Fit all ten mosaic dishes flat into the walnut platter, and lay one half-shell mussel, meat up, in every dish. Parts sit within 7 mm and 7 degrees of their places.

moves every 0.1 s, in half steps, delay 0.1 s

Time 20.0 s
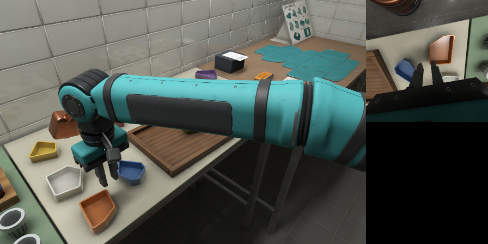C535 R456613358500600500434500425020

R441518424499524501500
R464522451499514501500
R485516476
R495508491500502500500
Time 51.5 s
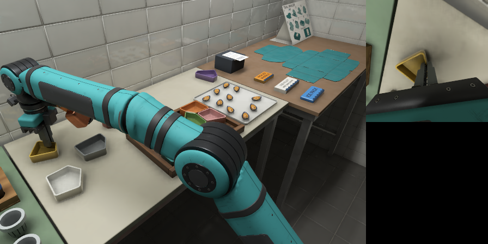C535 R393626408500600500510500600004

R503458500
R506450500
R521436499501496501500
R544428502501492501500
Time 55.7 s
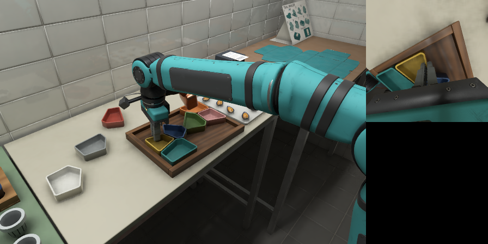C535 R478623413500600500453500588004

hold
hold
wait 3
R503476500
R500456497
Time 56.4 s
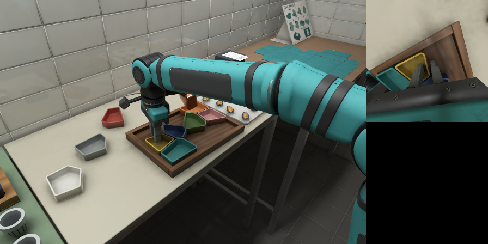C535 R478623413500600500453500588020

R488444484
R468446464500498500500
R440460435
R417476411500496500500
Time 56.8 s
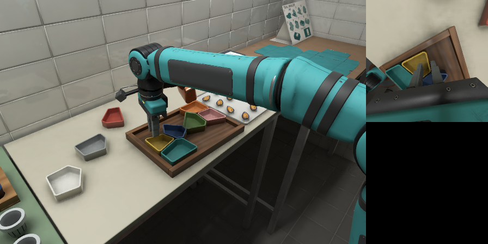C535 R476615411500600500452500588020

R404490395
R399496389500496500500
R396496389
R396496389499496501500
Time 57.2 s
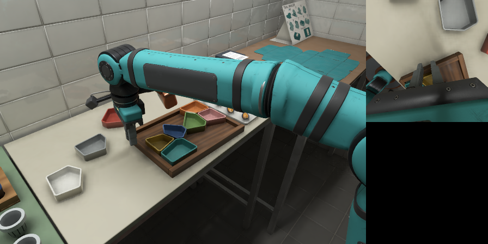C535 R460613394501600500451500587020

R396498389499496501500
R398500388499496501500
R402504392499496501500
R410508401
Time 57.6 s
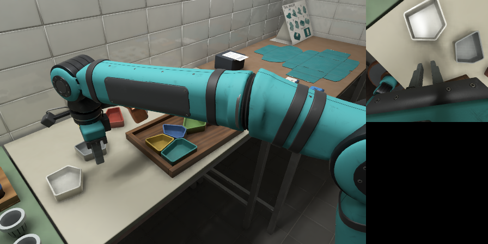C535 R442613375501600500449500586020

R432518427
R457522452
R481518477
hold
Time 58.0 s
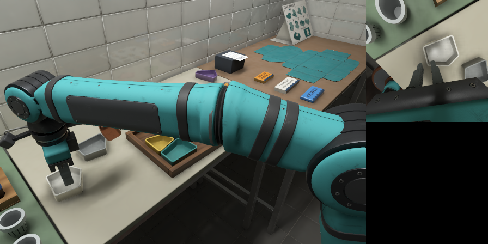C535 R429616360501600500448500585020

hold
hold
R503508500
R501522501
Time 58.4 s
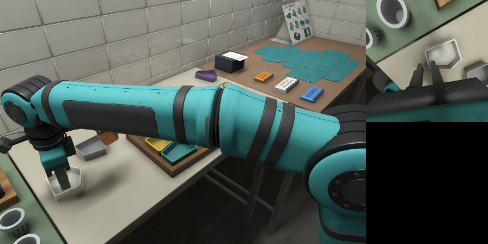C535 R428617359500600500448500585020

R501534501
R501538501
R503534500
R503524500
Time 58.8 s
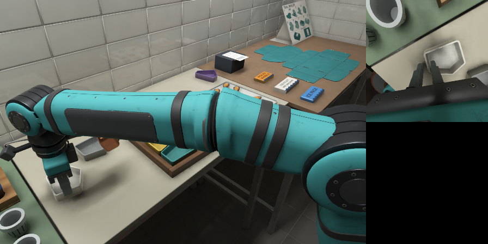C535 R427622359500600500448500585020

R503514500
hold
hold
hold
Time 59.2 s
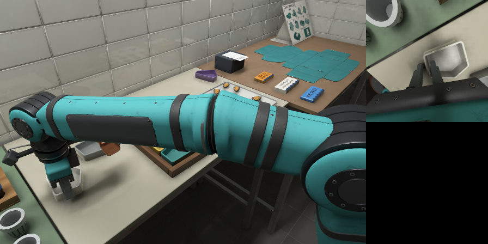C535 R427626360500600500448500585020

R503498500500500500480
hold
hold
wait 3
R504486499
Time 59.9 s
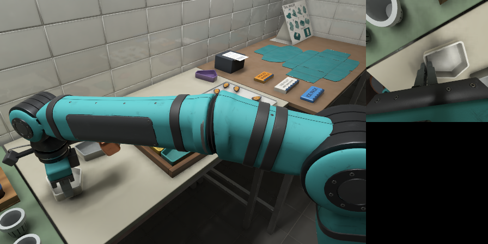C535 R427626360500600500448500585004

R503472497
R501458499
R506448500
R520436512501492501500
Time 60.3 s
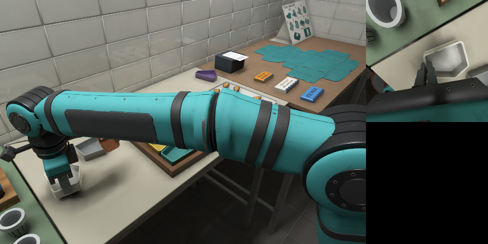C535 R428622359501600500448501585004

R541428525501482501500
R575438547501468501500
R605458566500458500500
R623480576500448500500
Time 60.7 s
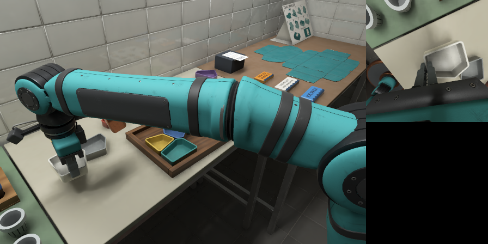C535 R436611365500600500437500578004

R630490580500442500500
R630494580501436501500
R630496580503434500500
R629496579503432500500
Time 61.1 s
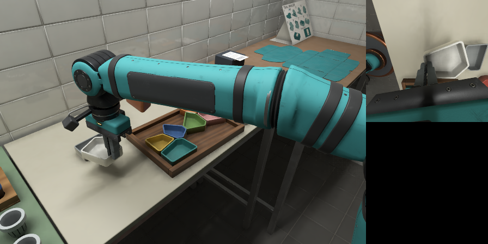C535 R455610377500600499416500555004

R629498579503430500500
R629498579501430499500
R629498579501430499500
R629496579500430500500
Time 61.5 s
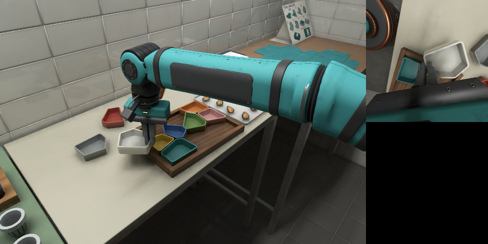C535 R480610393500600500400500510004

R629496579501432501500
R630496580501436501500
R630498580503440500500
R626502579501448499500
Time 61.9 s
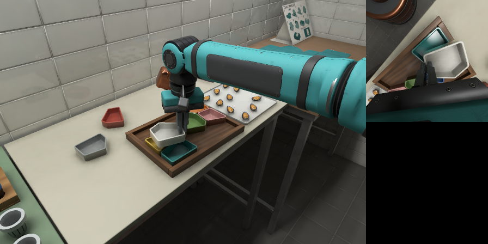C535 R502610408500600499405499469004

R617504573501456499500
R591512557500468500500
R561518538500480500500
R532516519500490500500
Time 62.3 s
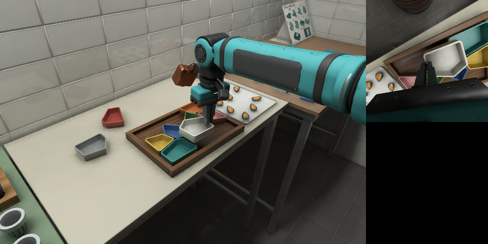C535 R520611419500600500415500448004

hold
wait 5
R499496499
hold
hold
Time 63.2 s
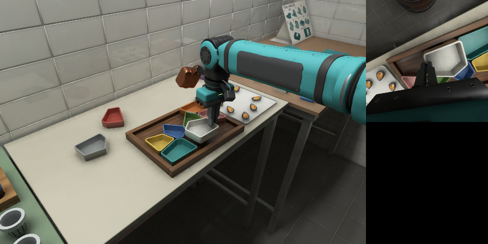C535 R524613422500600500417500444004

hold
R503500497
R503506497
R501516499
R497526500
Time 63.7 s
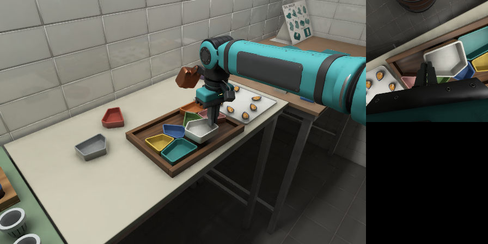C535 R524614422500600500417500444004

R494532500
R496530499500498500500
R500524497
R500516497
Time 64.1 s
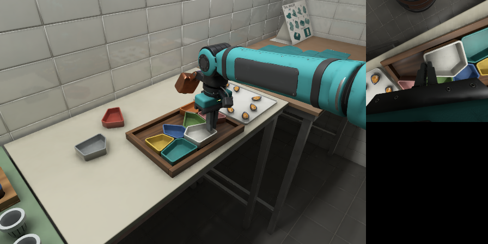C535 R523619422500600500417500444004

hold
R500502497
hold
R501498499
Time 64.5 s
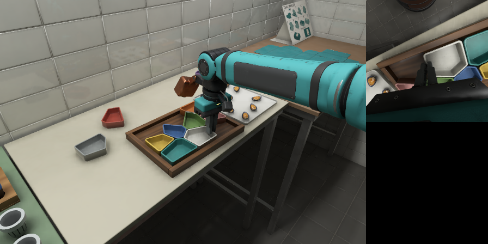C535 R523622422500600500418500443004

hold
R501498499500500500516
hold
hold
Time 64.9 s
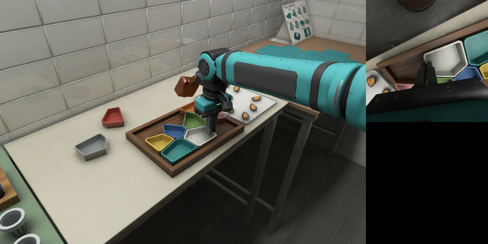C535 R523622422500600500418500443014

hold
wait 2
R501482499
R501466501501502499500
R501452516501510499500
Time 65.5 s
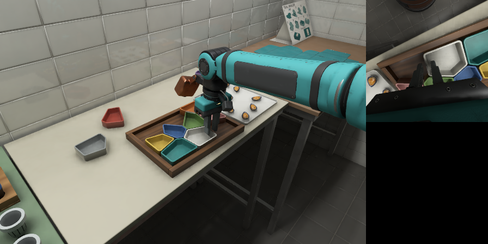C535 R523621422500600500418500443020

R502452537500522500500
R501462574500540500500
R502476603500556500500
R503490625500570500500
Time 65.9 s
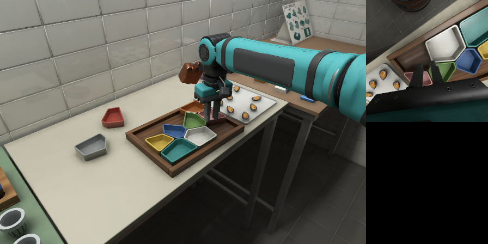C535 R523614428500600500411500454020

R505496629500578500500
R505498626500584500500
R503498622501586499500
R503498619501590499500
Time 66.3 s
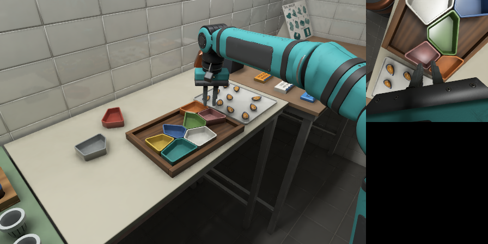C535 R523613450500600499400500498020

R503498616501592499500
R503498613501592499500
R503498613501592499500
R502498612501592499500
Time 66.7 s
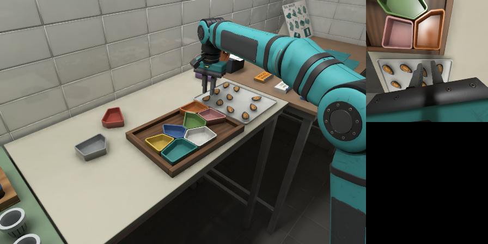C535 R524613474500600499418500557020

R503498613501594501500
R501498613501594501500
R502498615500592500500
R502498617501590499500
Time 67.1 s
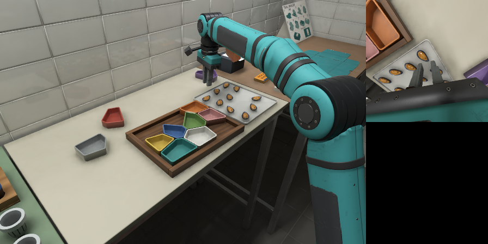C535 R524612494499600500463500593020

R502498620501588499500
R502498620500586500500
R502498620500580500500
R502504609500566500500
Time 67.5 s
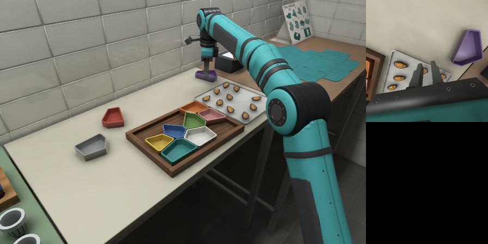C535 R524612513500600500509500600020

R501506596500554500500
R501508582500544500500
R502516565500534500500
R501522544500524500500
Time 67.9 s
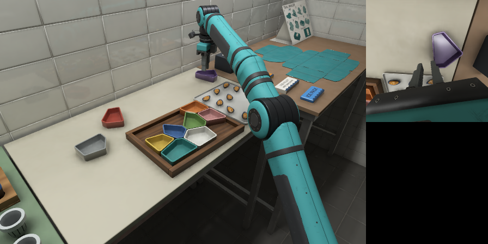C535 R524614534500600500548500588020

R501516521
hold
hold
R499500496
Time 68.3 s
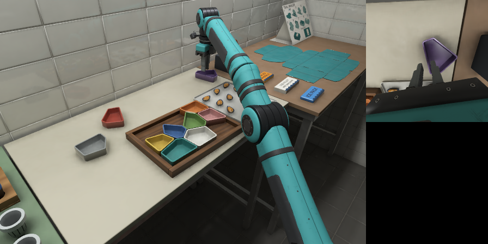C535 R525617538500600500554500584020

hold
R499500496
R500510497
R500522497
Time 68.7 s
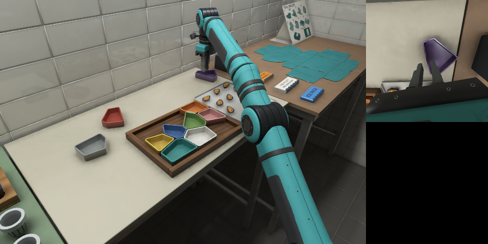C535 R524617538500600500554500584020

R500534497
R500536497
R500532497
R500526497
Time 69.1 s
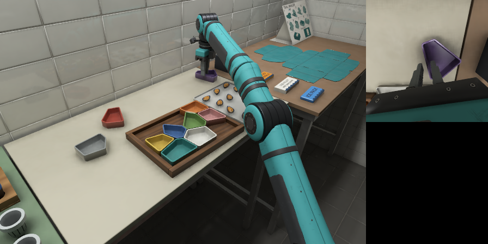C535 R524623539500600500554500584020

R500514497
R500504497
hold
hold
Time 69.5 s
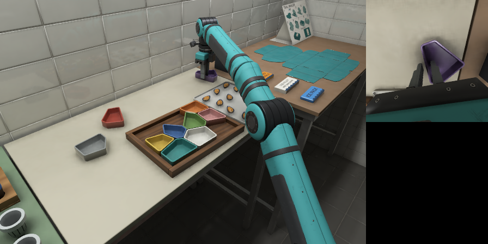C535 R524626539500600500554500584020

R499496496500500500480
hold
hold
hold
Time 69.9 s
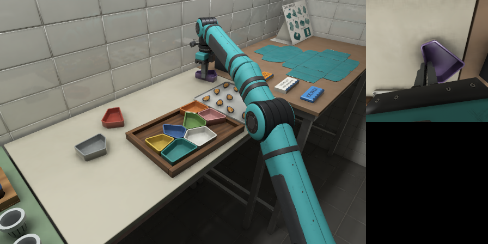C535 R524626539500600499554500584004

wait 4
R500496494
hold
hold
hold
R500484497
R500472497
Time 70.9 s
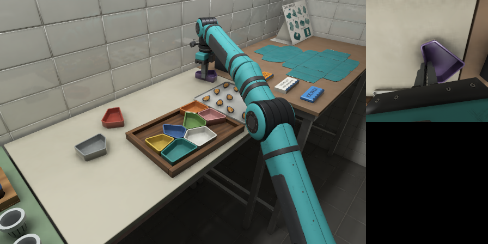C535 R524626538500600499554501584004

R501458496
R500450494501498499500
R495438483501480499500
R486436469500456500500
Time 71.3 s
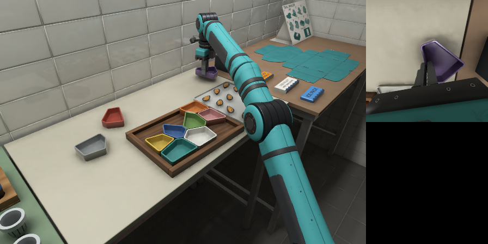C535 R524621538500600500554500584004

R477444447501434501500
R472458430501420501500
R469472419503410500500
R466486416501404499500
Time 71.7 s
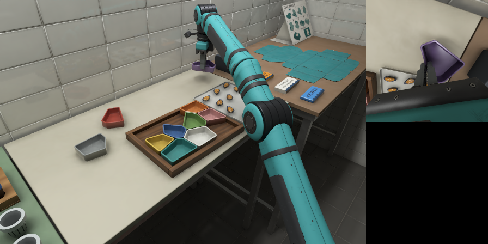C535 R521612531500600500522501598006

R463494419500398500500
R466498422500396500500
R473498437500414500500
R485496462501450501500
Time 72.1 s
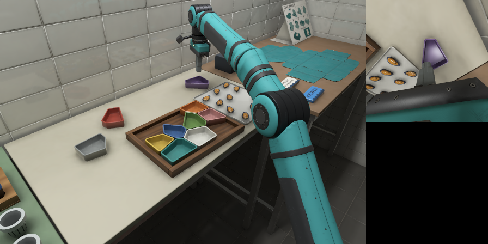C535 R516610519500600500470500595000

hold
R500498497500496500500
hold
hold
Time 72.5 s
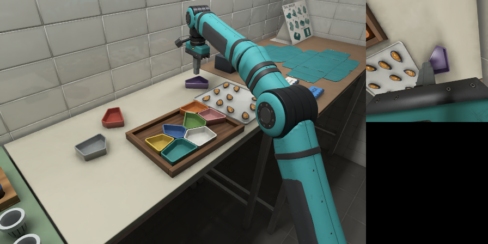C535 R513610513500600500442500582000

hold
R503500500500510500520
R504504504500522500500
R505510509500542500500
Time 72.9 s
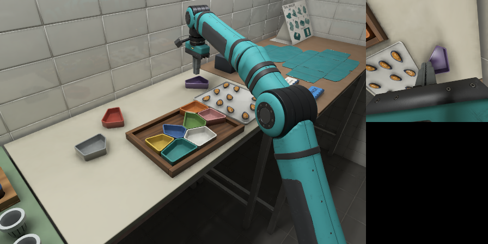C535 R513610513500600500443500582012

R505516509500562500500
R506520506500574500500
R503522503500576500500
R501520501500562500500
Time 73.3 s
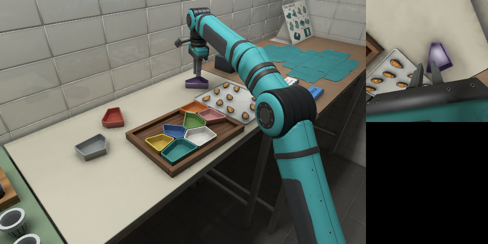C535 R514613515500600499473501596020

R500516500500544500500
hold
hold
hold
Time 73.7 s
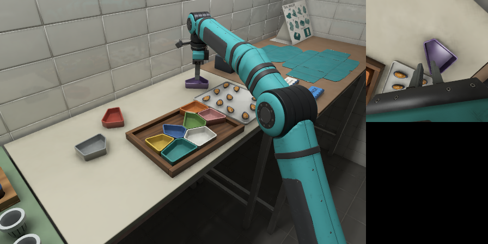C535 R515617515500600499502501600020

hold
R500510497
R501522499
R501534499
R501538499
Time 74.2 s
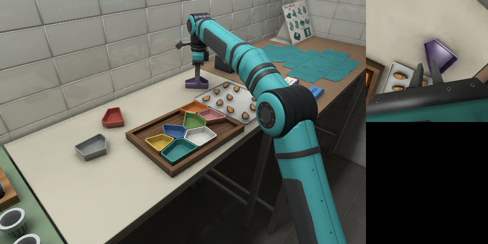C535 R515618515500600499504501600020

R500532497
R500524497
R500512497
R500506497
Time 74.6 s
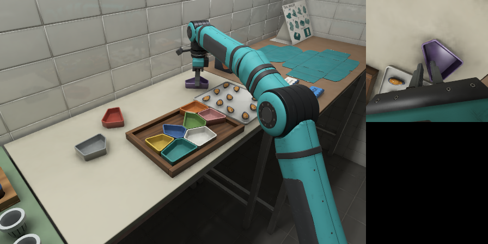C535 R515625516500600499504501600020

hold
hold
R500496497501500499480
hold
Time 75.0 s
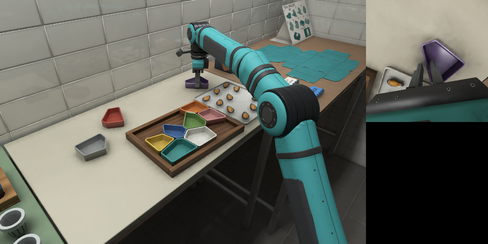C535 R515626516500600499504501600020

hold
hold
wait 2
R500486497
R500472497
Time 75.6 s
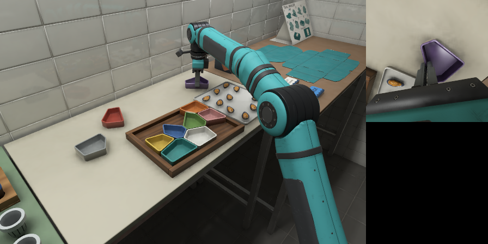C535 R515626516500600500504500600004

R500458497
R499450496500496500500
R493442487500476500500
R489436474500452500500
